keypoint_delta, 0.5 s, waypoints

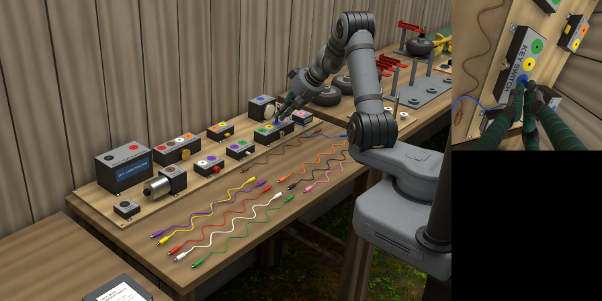R 197 847 1721, -46 82 34, -85 -29 -44, 9. Base. Camera 937, 0 50 87, 100 -1 0

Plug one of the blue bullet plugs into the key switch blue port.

R499513501495498494509503502 B500500500
